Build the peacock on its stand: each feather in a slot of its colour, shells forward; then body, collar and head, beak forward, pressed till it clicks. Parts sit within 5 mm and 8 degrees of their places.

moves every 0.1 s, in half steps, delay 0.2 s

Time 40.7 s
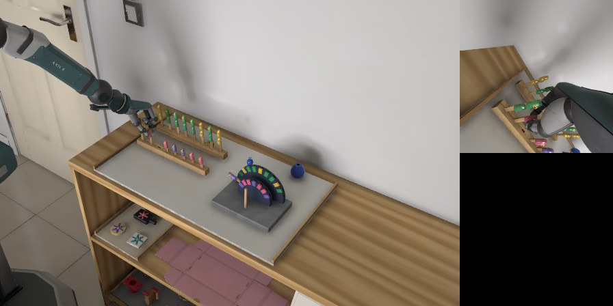C539 R435751593530594486560493579001t516534625i516557626m507543572e351639544

hold
hold
R499486498
R499468498499498498500
R505444494499498496500i500498499
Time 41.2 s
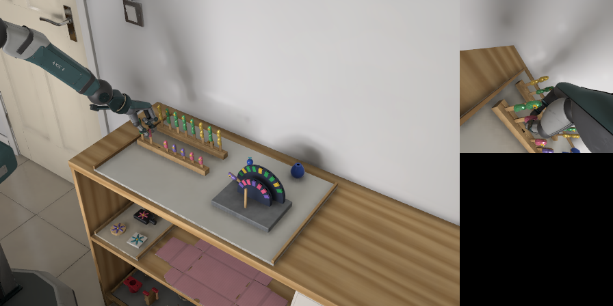C539 R435751593530594486560493579001t515535624i516557626m507543572e351639544

R515426487496496493500
R533420471493494485500
R549428455492494480500
R566454442491496478500
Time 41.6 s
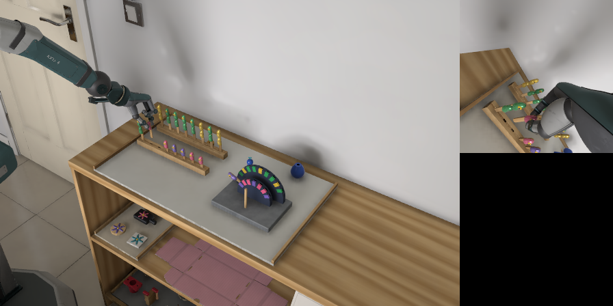C539 R436741592533593485559492580000t515535624i516557626m507543572e347635540

R578482434489500478500
R586500427489502478500
R588504425487502479500
R586502425487502479500
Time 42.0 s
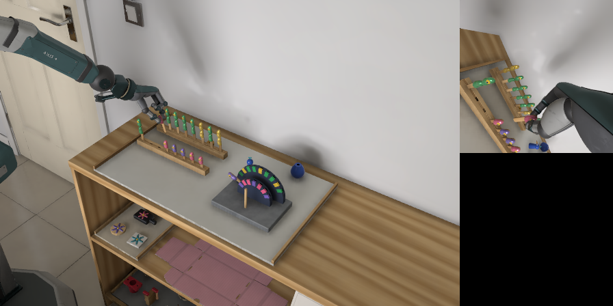C539 R449730581547586480555489583000t515535624i516557626m507543572e347633535

R586500427487502479500
R586502427485502479500
R586504427484502482500
R584504428484502482500
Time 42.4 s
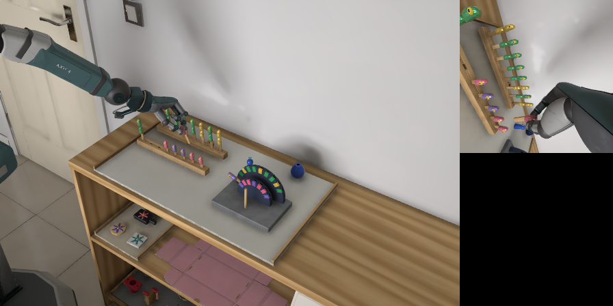C539 R467730566558577472555489583000t515535624i516557626m507543572e356639532

R584504428483502480500
R584512428481500479500
R579522431478500477500
R564538444479498479500
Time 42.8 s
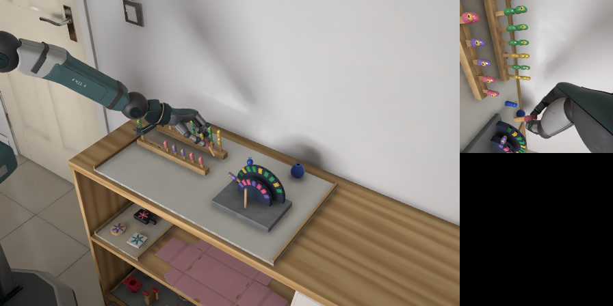C539 R485731552566565463555491583000t515535624i516557626m507543572e365647528

R548548460482498483500
R530540476488498489500
R515524487496500493500
R505510496
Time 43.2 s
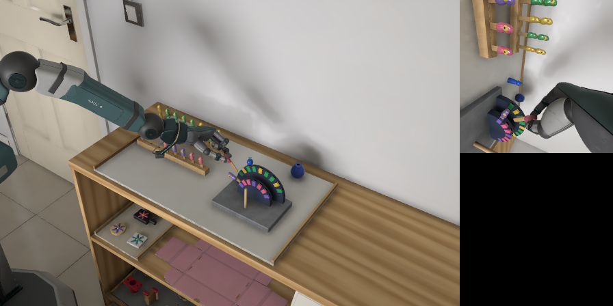C539 R499737540575549455553496585000t515535624i516557626m507543572e374659526

hold
hold
hold
hold
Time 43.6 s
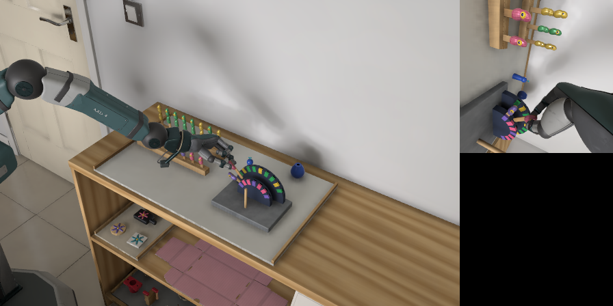C539 R501740538576546454553496585000t515535624i516557626m507543572e376662525

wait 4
R502498499495498504500t501502500
R502496499491496505500
R502496499490496507500
R501498497492496507500
R501498497493498504500
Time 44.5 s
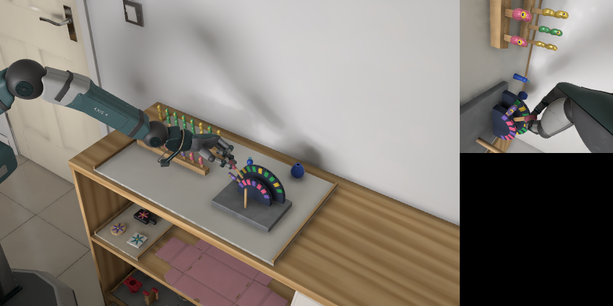C539 R502740538576546454552500585000t515535624i516557626m507543572e376662525

hold
R500498500500500500500
hold
R500500500
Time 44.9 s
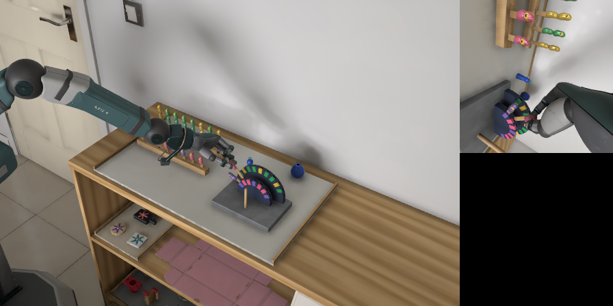C539 R502739538575546453551505586000t515535625i516557626m507543572e376662525

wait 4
R499500498
R499500496
R501500496
R501502497
R504504499
R504504501
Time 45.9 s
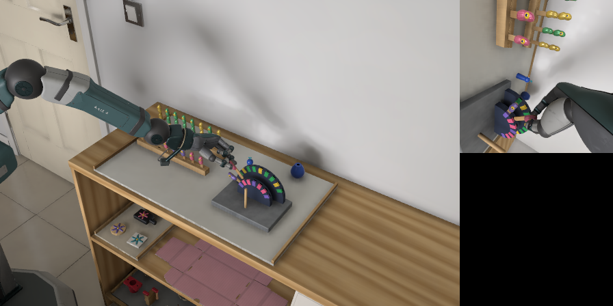C539 R502740537575546453551505586000t515535625i516557626m507543572e376662525

R504504501
R504504499
hold
hold
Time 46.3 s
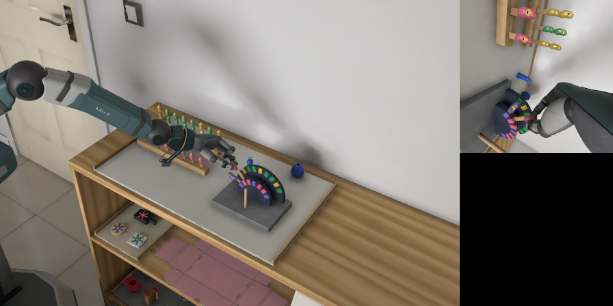C539 R503740537575546453551505586000t515535625i516557626m507543572e377663525

hold
hold
hold
R503504497500500500500
R507510496
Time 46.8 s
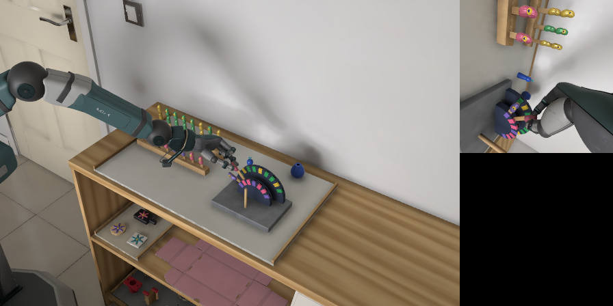C539 R503741537575546453551505586000t515535625i516557626m507543572e377664525

R510514493500502500500
R512514492
R510512493
R506508494t500501500i500499500
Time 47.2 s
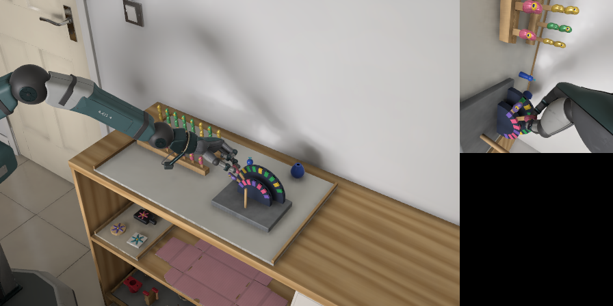C539 R505743536575546452552505585000t515535625i516557626m507543572e378666525

R503504497
Rt500499500i500501500
Rt500497500i500503500
Rt500494500i499505500
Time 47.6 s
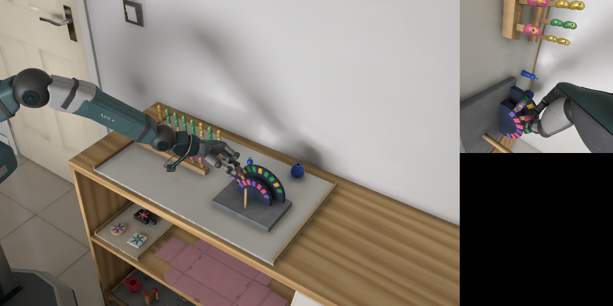C539 R506744535574546452552505585000t515535625i516557626m507543572e379668524

Rt500493500i499508500m500500501
Rt500495500
Rt500498500
Rm500500501
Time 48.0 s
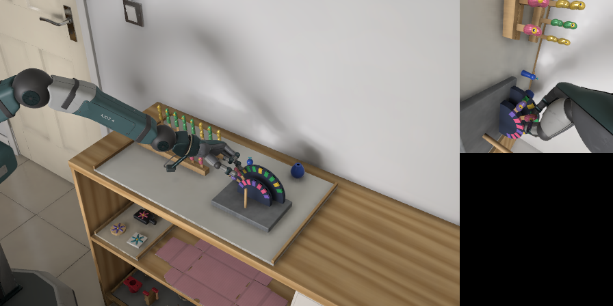C539 R506744535574546452552505585009t515529625i515563626m507543573e379668524

hold
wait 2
R491490505
R479482513501498502500
R461476529505498503500
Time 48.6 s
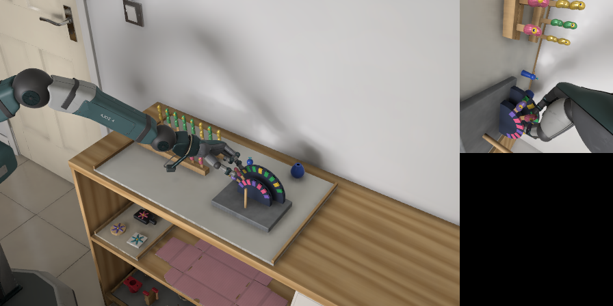C539 R506744535574546452552505585012t515528625i515566626m507544574e379668524

R446480542511498507500
R434492556517500514500
R427506562523502520500
R423514568526504523500
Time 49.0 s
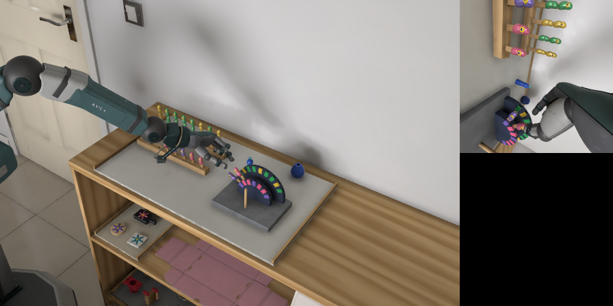C539 R497740542573551455551503586012t515528625i515566626m507544574e375660526

R423516568524504524500t500499500i500501500
R423516570524504524500
R423516570522506524500
R423516570522506524500
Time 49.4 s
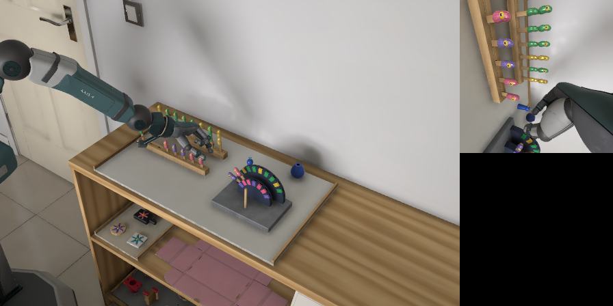C539 R481744556563569464553496585012t515528625i515566626m507544574e369652531

R427518567520506523500
R449528551514504517500
R472538530507504510500
R491536511504502505500
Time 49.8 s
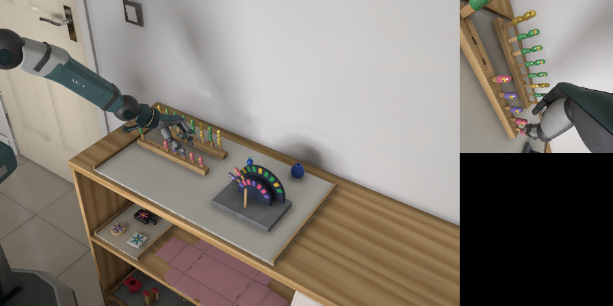C539 R465748570550582473557493581013t515527625i515566626m507544574e363647535

R499526503
R502512499
hold
hold
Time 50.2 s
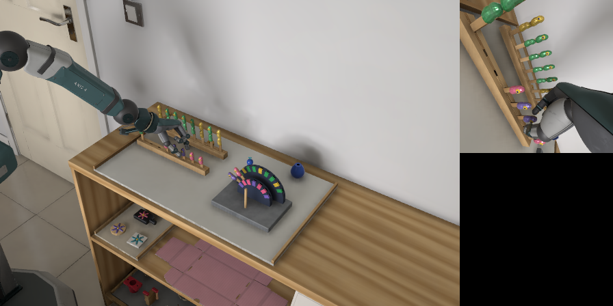C539 R463754572547585474559493581013t515527625i515566626m507544574e365649538

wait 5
R501498502t500507500i500493500
hold
Ri501493500
Rt500506499i501493499
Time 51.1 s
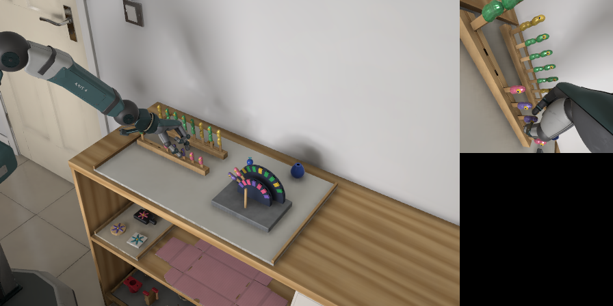C539 R464754572547585474559492581009t515530625i515564626m507544574e365650538

Rt500506500i501493500
Ri501494500
Rt500501499i500498499
R499494498m500500499
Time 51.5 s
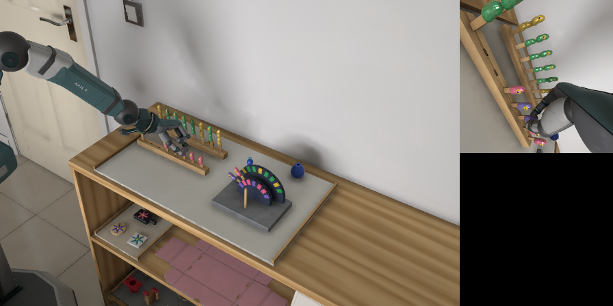C539 R464754573547585474559492581000t515535625i516557627m507544574e365650538

R499486498
R500480500i500499499
R500480500
hold
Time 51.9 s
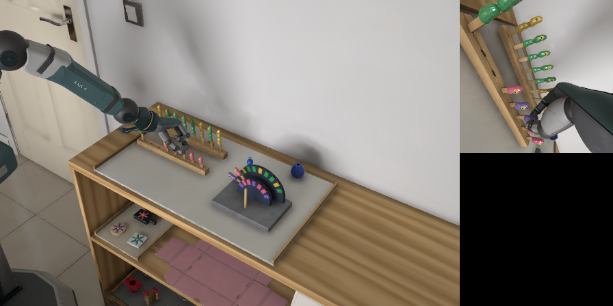C539 R464753572547584474559492581001t515535624i516557626m507544573e364649537

hold
hold
hold
R500498500
hold
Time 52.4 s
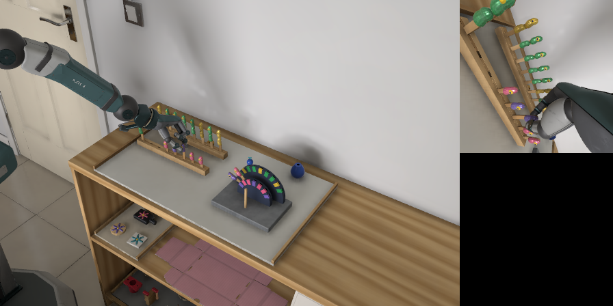C539 R464751572547585474559492581001t515535624i516557625m507544573e363648537

hold
hold
R500488500
R498470501
R494446502503502501500
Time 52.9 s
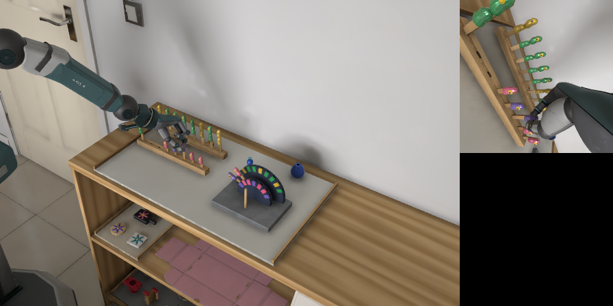C539 R464750572547585474559493581001t515535624i516557625m507544573e363648537

R487428506506504505500t501501500m500500499
R478412515513508507500
R467408523518512511500
R450420534523514514500t500501500
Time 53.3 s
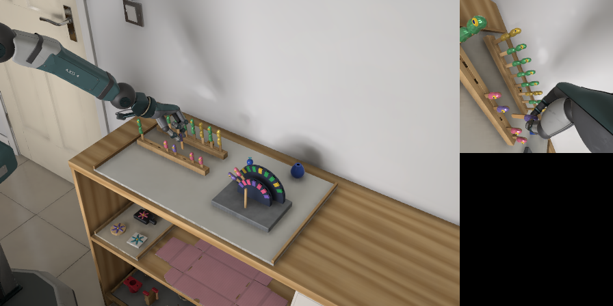C539 R462739573545586476560491579001t515535624i516557625m507544573e359643536

R435442546523514514500
R421470556524510516500
R416488560524508516500
R414498560522508516500
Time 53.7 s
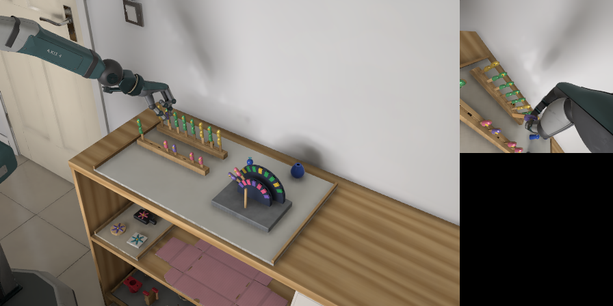C539 R451724582535593486568485571001t515535624i516557625m507544572e348633534

R413498563522508516500
R413500563522506516500
R413500563520506517500
R413500563521506519500
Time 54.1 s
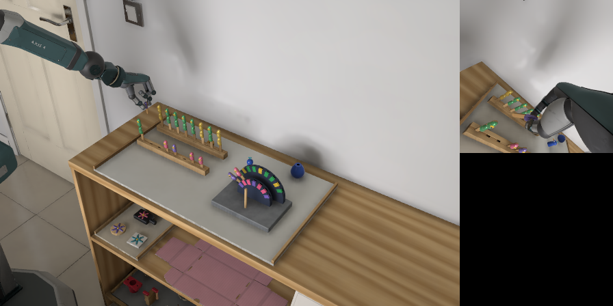C539 R433723594524597499574482565001t515535624i516557625m507544572e339628535

R411500563519506519500
R411500563519506519500
R411500563519506519500
R413500565517504520500
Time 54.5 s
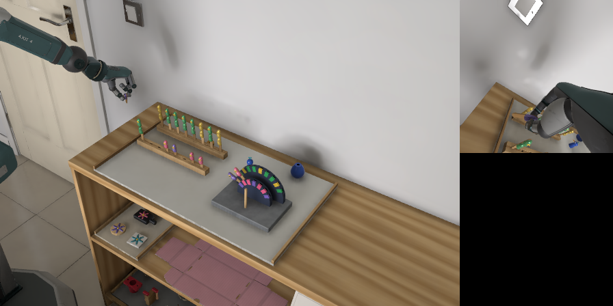C539 R415724607512598512579483559001t515535624i516557625m507544572e332626537

R411500565517504520500
R411500563515504521500
R413500563515504521500
R426500552512504517500
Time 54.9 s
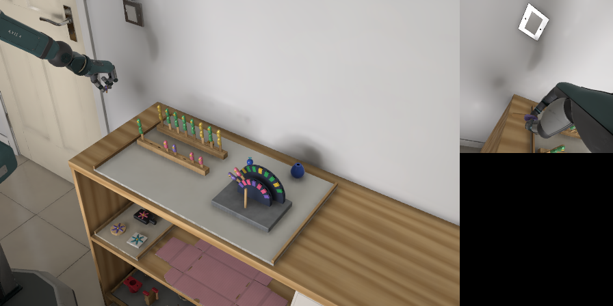C539 R397724621500597524583487554001t515535624i516557625m507544572e327624539

R444502541509502514500
R467500523
R487500510503500503500
hold
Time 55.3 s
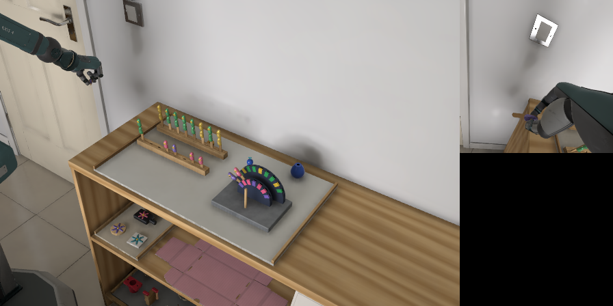C539 R383724630490595531585493551001t515535624i516557625m507544572e323624541

R498500501
hold
B502500500
B507500499
Rt499501500 B512500499
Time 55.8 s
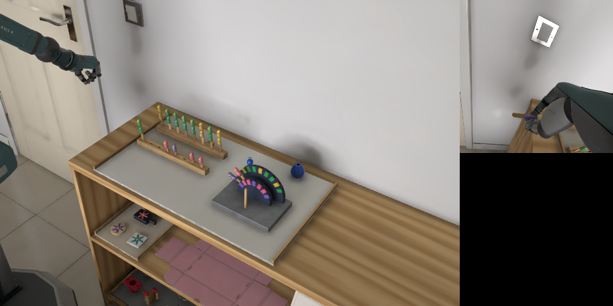C539 R382724631489594532586493551001t515535624i516557625m507544572e323624541

B517500500
B522500500
B527500500
Rt500502499 B532500499
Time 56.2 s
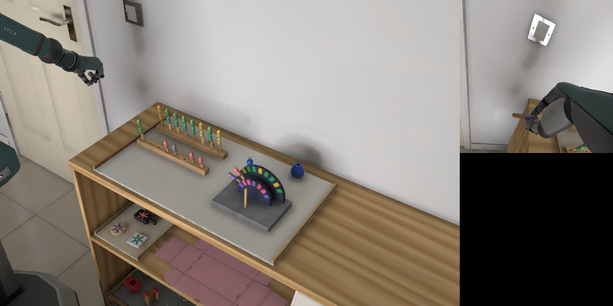C539 R386724628489594532586493551001t515535625i516557625m507544572e326624539

B537500499
B541500499
B545500500
B549500499
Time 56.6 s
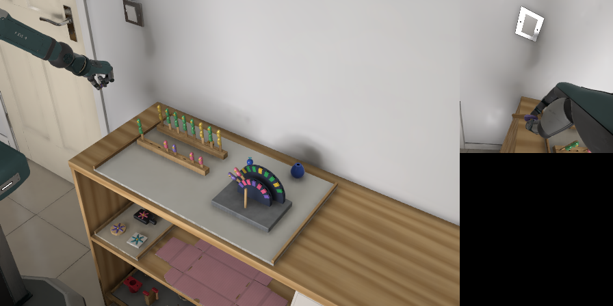C539 R396724621489594532586492551000t515535624i516557625m507544572e336624531

B554500499
B557500499
B561500499
B564500499
